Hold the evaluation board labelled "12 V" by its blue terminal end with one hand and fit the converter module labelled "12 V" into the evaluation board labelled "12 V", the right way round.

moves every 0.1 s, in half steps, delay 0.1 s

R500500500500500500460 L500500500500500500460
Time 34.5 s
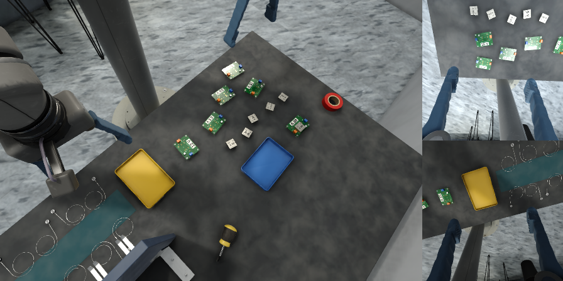C569 R448608284500600500423500436124e365547295 L528605368500600500423500436124e568557440

R509504502500500500460 L502504493500488500460
R520510507498500499460 L506512484500468500460
R538520513 L511524471500442500500
R554530520497500497460 L515534459500418500460
R563536524495498497460 L517542453500402500460
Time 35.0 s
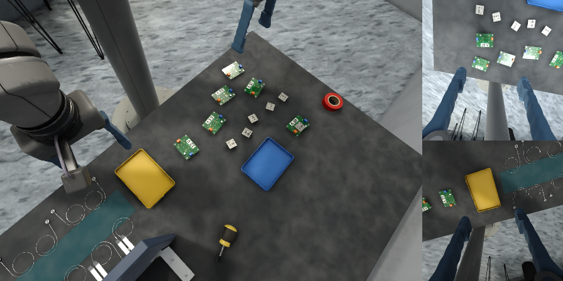C569 R454611286501600499423500436068e370548295 L529609364500600500447500415084e567560437

R568538525495498495460 L520548448500394500460
R566540525495498495475 L520552448498394499460
R566542525495500495500 L520552448498394499460
R565542523495500495500 L519554450498394499460e490552465
R565544523495498495500 L519554450500392498483e488556466
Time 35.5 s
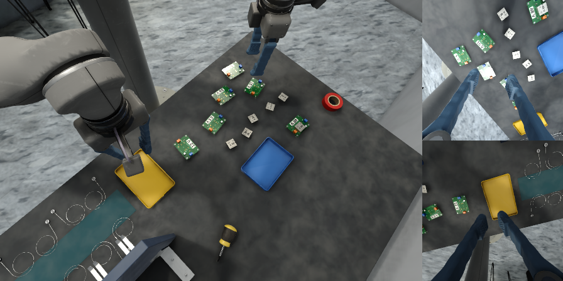C569 R469621292503600495424499435020e383553295 L534620352500600500526500403037e566569428

R563546524495498495500 L519556452500392498500
R561548524495498495500 L518556455498394499500
R561548522494500493500 L516556457498394499500
R558552521494500493500 L515556459498394499500e484544475
R556554519494498493500 L513556462500392500500e484536477
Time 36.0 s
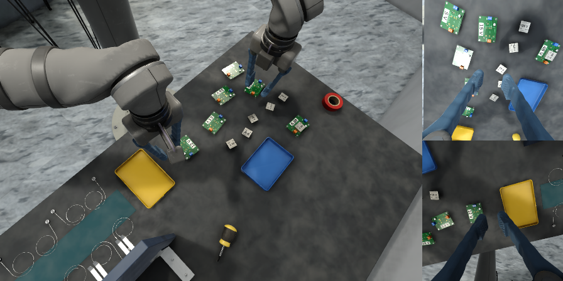C569 R483631297507599491424499435020e395560298 L538633342500600501589500455035e562580421

R554558520494498493500 L512556466498392500500e487530480
R548558519494498493500 L511554471500396498500e488522484
R541558517494500493500 L508550475500404498500e490520486
R531552511 L507548480500418498500e491516490
R522546507 L506548484498436499500e492520494
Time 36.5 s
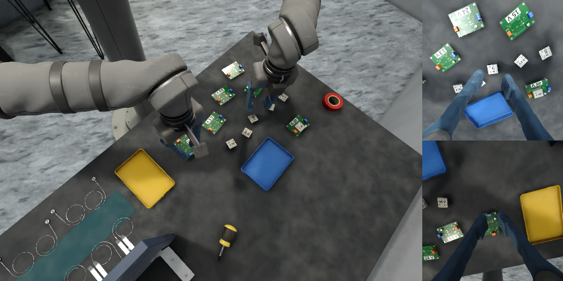C569 R493644301511599488425500434020e404569301 L540645336500600501595500530035e560586416

R511536504 L505544488498458499500
R505526503 L502536493
R502514501 L501522498500492500500
L500510500500498500500
hold
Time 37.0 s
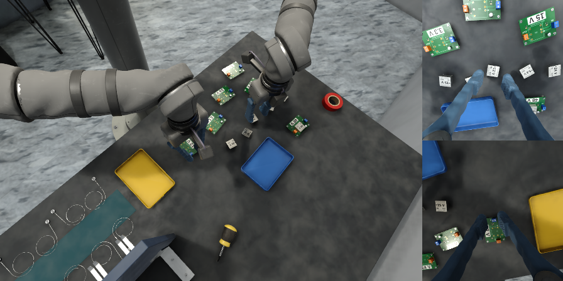C569 R495650301511599487425500434020e405573303 L541652334500600500588500548035e558589416

hold
L500500500
hold
R498508500 L500508498
R495518503498498500500 L501518498
R495530505 L501528498500502500500
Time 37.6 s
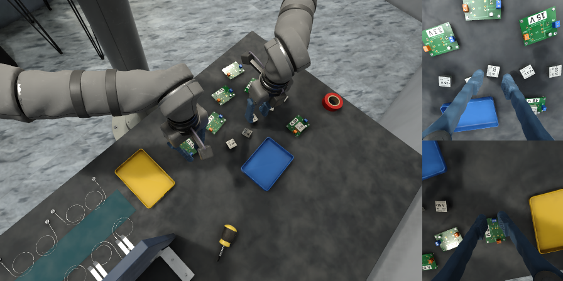C569 R495651301511599487425500434020e405573303 L541653334500600500588500548035e558590416

R497538503 L500534500
R499540502 L500536500
R500534500 L500532500
R500526500 L500522500
R500518500 L500514500
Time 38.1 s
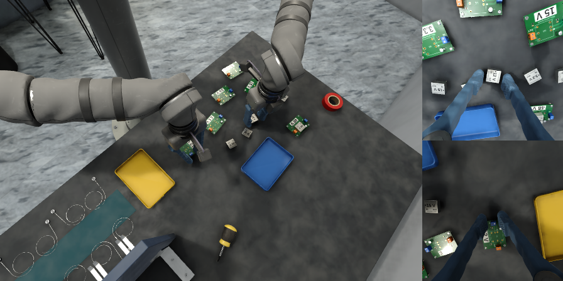C569 R494659302511598487425499433020e405578304 L541660334500600500588500547035e557593416

L500508500
hold
hold
R500500500500500498480 L500500500498500500479
hold
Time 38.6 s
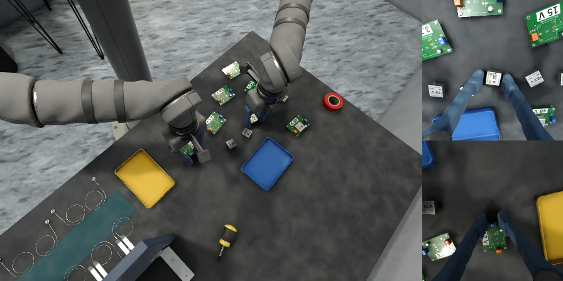C569 R494660302511598486425500433020e405579304 L541661334500600500588500547035e556594416

hold
hold
L500500500
hold
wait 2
R496498499500512500500
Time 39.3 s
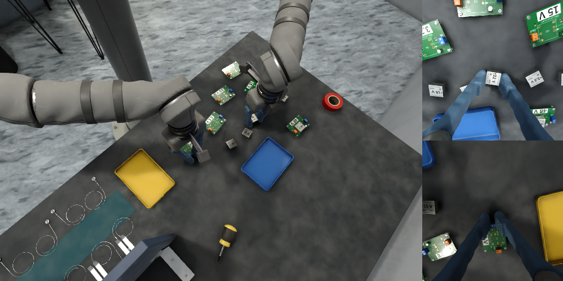C569 R494660302512598486425500433009e405579304 L541661334500600499588500547024e557594416

R492494500500526500500
R488492501500550502500
R482494502502568501500
R476496502502580501500
R471498501500586500500
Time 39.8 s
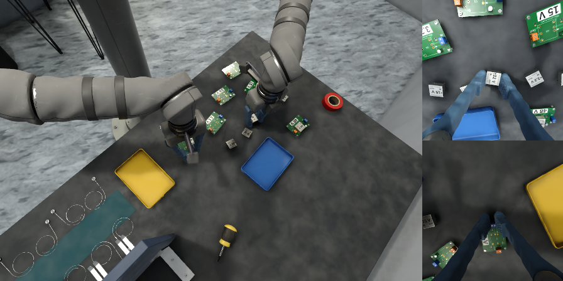C569 R491659302506598484406500467009e406576304 L541661334500600499588500547024e557594416

R469498501500590500500
R470500503500590500500
R472502503502582501500
R478504503502572501500
R484504502500560500500
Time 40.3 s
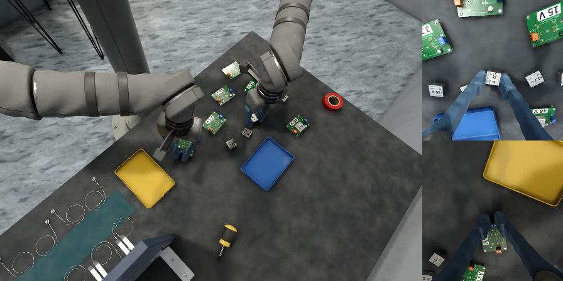C569 R485659303495599484405500532009e408571304 L541661334500600499588500547024e557594416

R488504501500546500500
R492504502500532500500
R494506501500520500511
hold
hold
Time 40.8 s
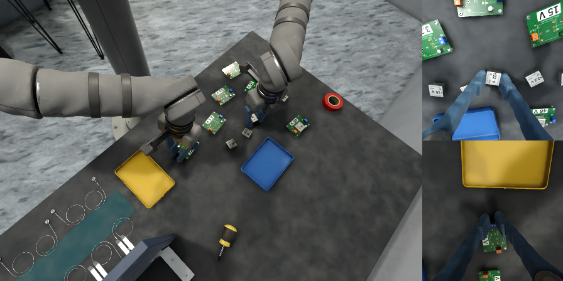C569 R483660303491599486416500554009e410570304 L541661334500600499588500547024e557594416

hold
hold
hold
R500498500 L500498500
R500488500503500497500 L500490500
R500476500509500494500 L498478499500496500500
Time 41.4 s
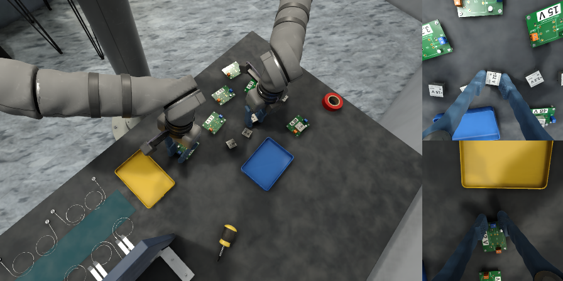C569 R483659303491599486416500554020e409570304 L541661334500600499588500547024e557594416

R500472500521500487500 L489466496500478500500e506478490
R500474500534500479500 L475460492502454500500e502478483
R500478500543500473500 L457462486502424500500e498480474
R500480498546500470500 L438468482502402500500e492486465
R499482496546500468500 L423474477500390502500e487486456
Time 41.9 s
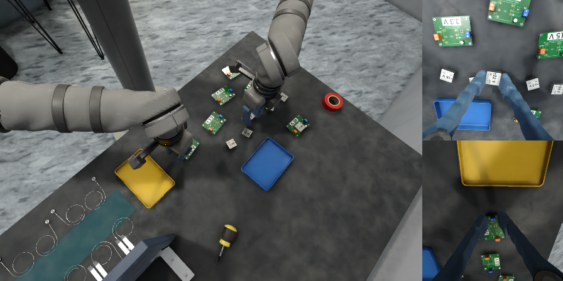C569 R483654303507599511416500554020e396573299 L534653332500600500562500579024e557590412

R497486495546500470500 L411478474500386502500e482490449
R497488495546500470500 L405484471500384502500e476492444
R497490495546500470500 L402486470500386500500e471494439
R494492493544500471500 L400488470500386500500e469494438
R493492489544500471500 L403490472500388502500e467492438
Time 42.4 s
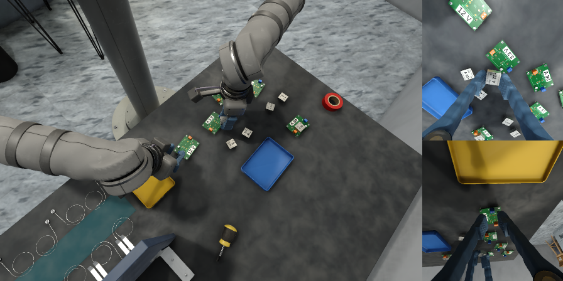C569 R482651302528585544416500554020e385584299 L513649325500600500478500598024e551588400

R493494489542502471500 L410492474500392502500e468490442
R493496489539502474500 L420494476500400502500e465498449
R493500489534500478500e507548519 L430496476500418502500
R496500491526500481500e515546521 L441496475500440502500
R496502493520500487500e515538519 L456498478498466500500
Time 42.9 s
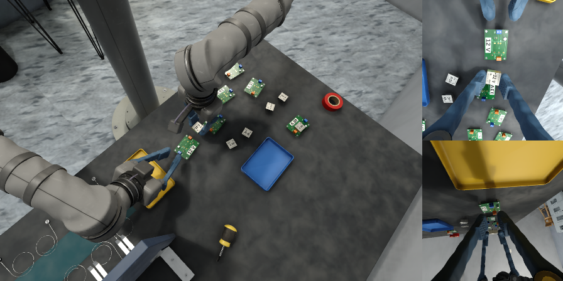C569 R480650299542562566416500554020e385594303 L495648320499600500420499560024e543588388

R497502495511500493500e512524514 L469500483
R497502497505500497500 L483502490498496500500
hold
R500500500
L500500500500500500500
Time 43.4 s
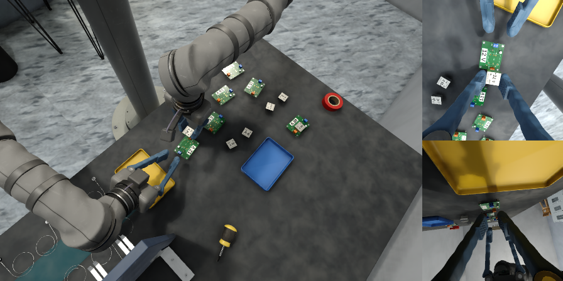C569 R480650298545557569416500554020e386598304 L491648317499600499416500554024e540589385

hold
R500500502 L500502498
R510500514e501510504 L499508494
R519504528e502520510 L496518491
R528512539500502502500e503526514 L495528489501502498500
R528522539 L495534487
R519530528 L495534489
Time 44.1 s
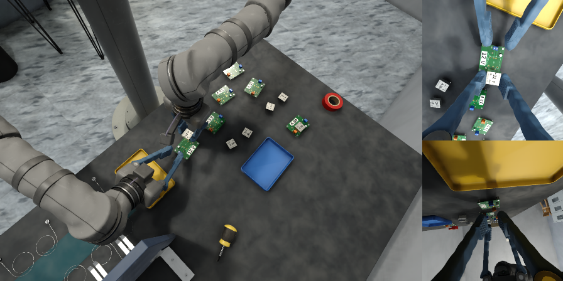C569 R483652303545557569416500555020e387601306 L490651316500600500416500554024e538591384

R512534516 L496530491
R503528505 L497520495
R500520502 L499512496
L500506498
R500504500
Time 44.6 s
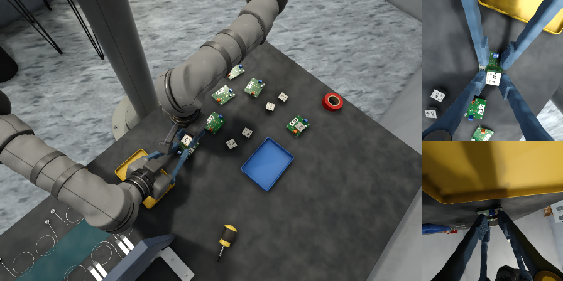C569 R485657306545557569416499555020e389604308 L490656314500600500416500555024e536593383

hold
R500500500500500500480
hold
hold
hold
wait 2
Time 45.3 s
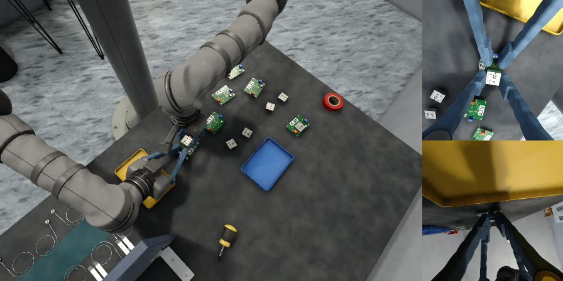C569 R485658306545557569416500555009e389604308 L490657314500600500416500555024e536593383

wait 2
L497504497500498500500
L493508496
L493510496500498500500
L495508497500498500500
L500506498
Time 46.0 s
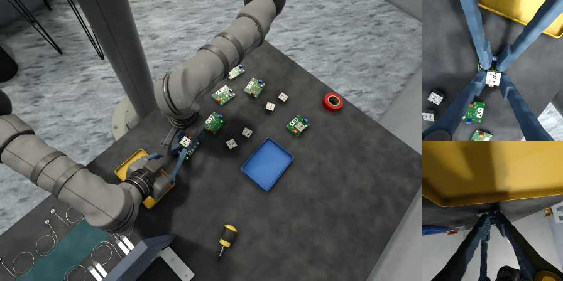C569 R485658306545557569416500555009e389604308 L489658313501600500416500554024e535594382

L500506500
L500506500
hold
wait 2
L500506500
L500512500
